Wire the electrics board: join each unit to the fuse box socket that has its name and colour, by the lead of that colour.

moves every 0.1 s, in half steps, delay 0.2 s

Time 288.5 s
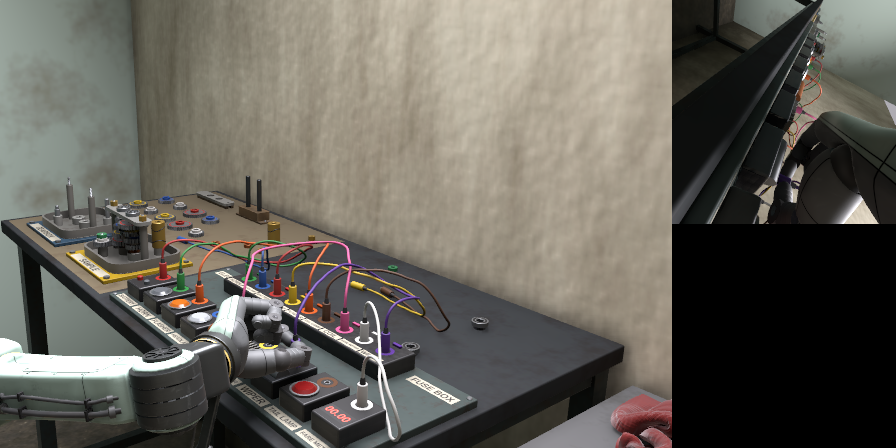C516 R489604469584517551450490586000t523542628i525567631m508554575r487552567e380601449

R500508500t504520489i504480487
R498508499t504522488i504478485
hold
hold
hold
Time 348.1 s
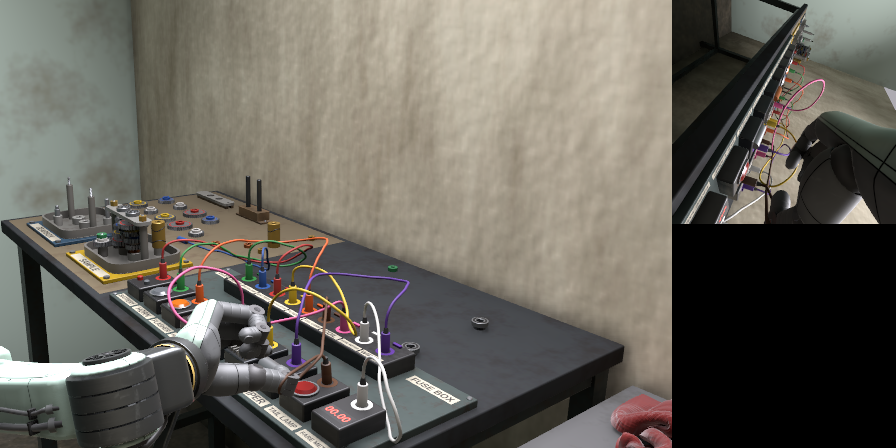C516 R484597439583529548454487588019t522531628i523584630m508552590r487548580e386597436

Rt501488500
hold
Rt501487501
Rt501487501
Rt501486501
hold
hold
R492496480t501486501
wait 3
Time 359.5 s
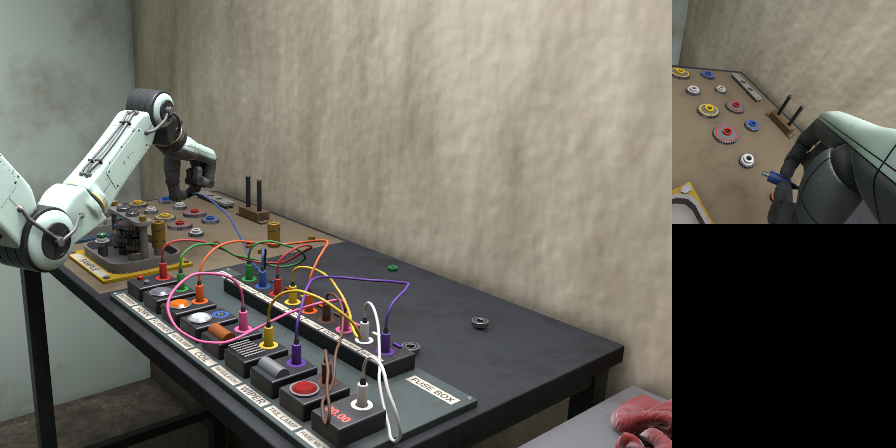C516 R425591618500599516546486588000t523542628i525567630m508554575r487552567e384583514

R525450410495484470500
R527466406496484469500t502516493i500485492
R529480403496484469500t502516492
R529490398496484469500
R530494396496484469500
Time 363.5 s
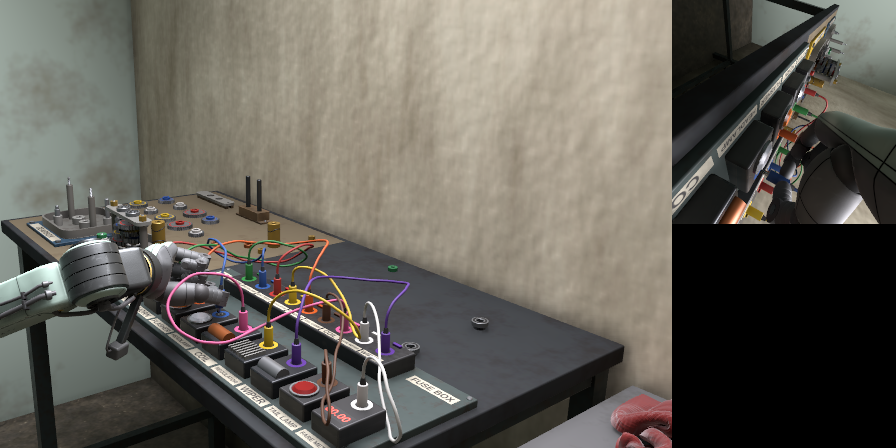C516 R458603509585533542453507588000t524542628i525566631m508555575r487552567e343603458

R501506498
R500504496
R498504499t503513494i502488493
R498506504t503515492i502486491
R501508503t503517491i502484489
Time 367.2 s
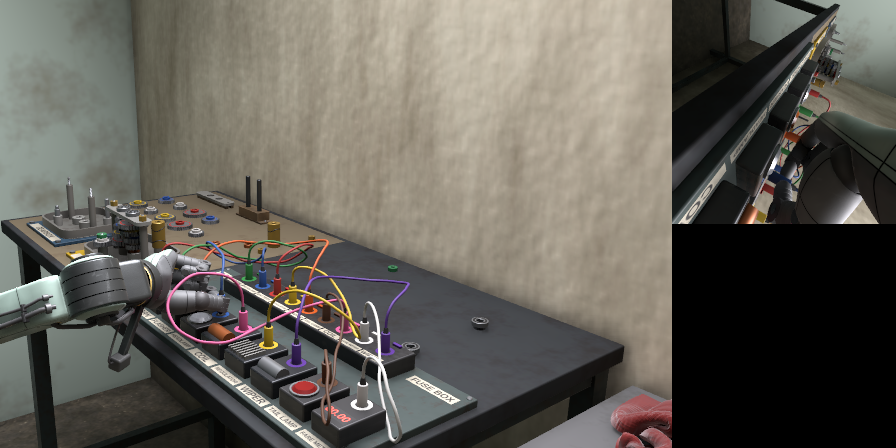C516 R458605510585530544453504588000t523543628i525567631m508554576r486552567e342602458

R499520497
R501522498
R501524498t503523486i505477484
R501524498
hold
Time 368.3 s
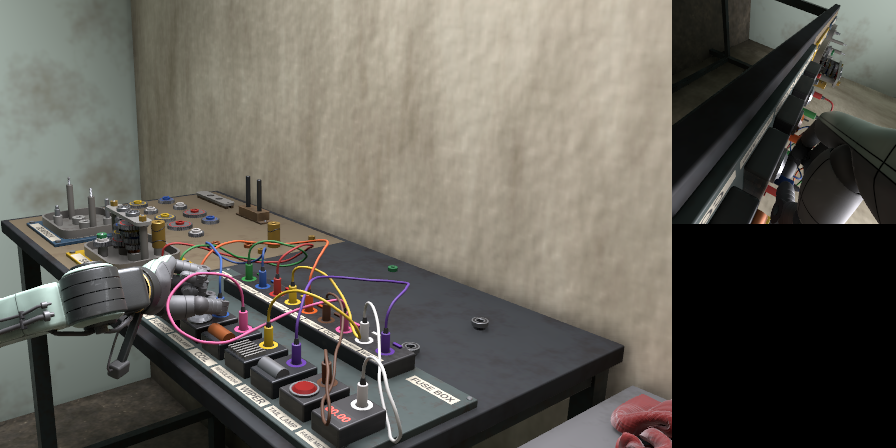C516 R458607509585530544453503588000t521543628i525567632m508554576r486552567e341602458

R502498501t500499500
R500494500t500499500i500501500
R485484495t500495500i499505499m500500501r500500501
R465470489t501490501i499511498m500499506r500498506
R449452490t502489500i499512498m500498509
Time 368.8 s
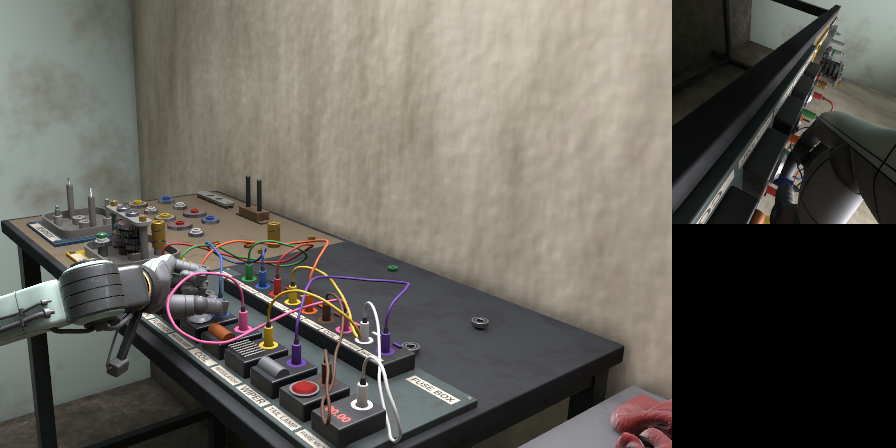C516 R458607509585531543453504588001t520541628i524569632m508554576r486552567e341602458

R441438493t502490500i499510499m500498509r500499506
R444428501t501495500m500500507r501499506
R452428507t500498500m500501505r501499506
R463440511t500501500
R475456510t500501500
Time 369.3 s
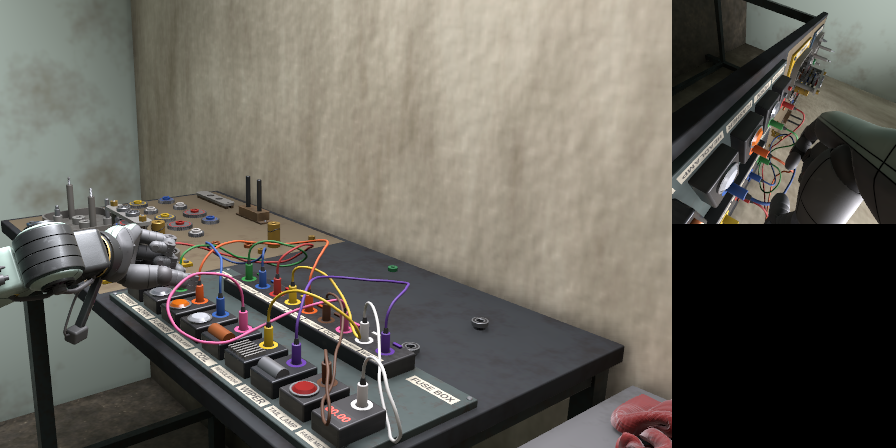C516 R444593507585531543454504588020t522528629i523583630m508551586r486550575e332600459

R487478504r500500501
hold
hold
hold
hold
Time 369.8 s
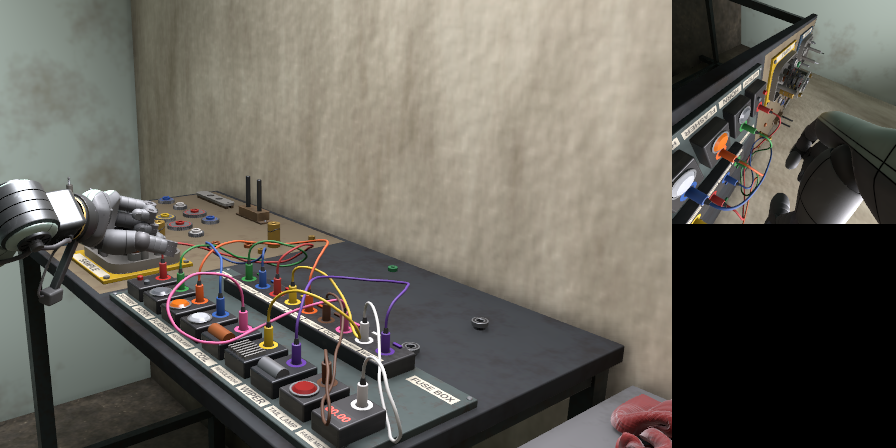C516 R438583509585531543453504588021t522529629i523584630m508552589r487549579e330600458

hold
hold
hold
hold
hold
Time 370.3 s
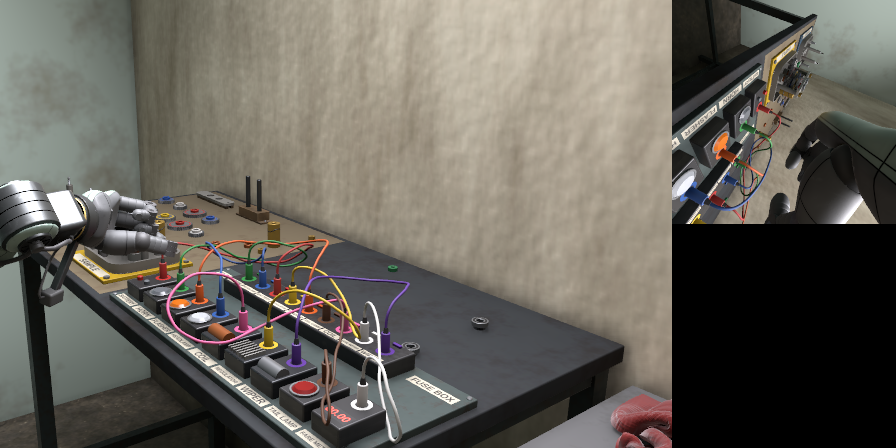C516 R438583509585531543453504588021t522529629i523584630m508552589r487549579e330600459

hold
hold
hold
hold
hold
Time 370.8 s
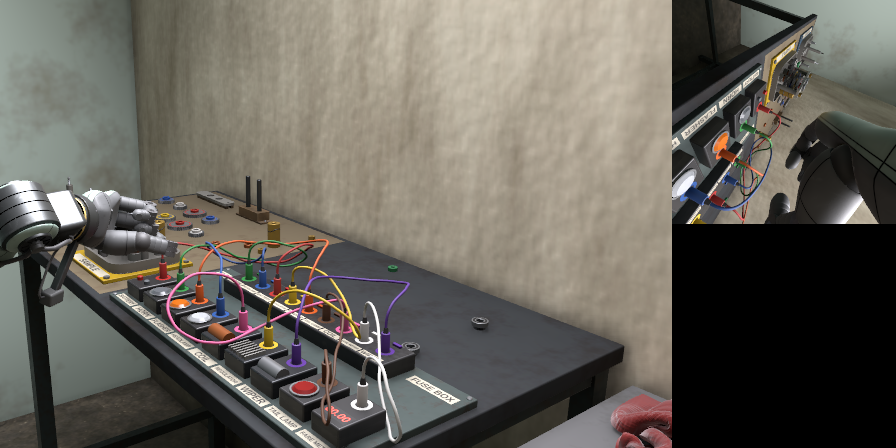C516 R438583509585531543453504588021t522529629i523584630m508552589r487549579e330600459

done
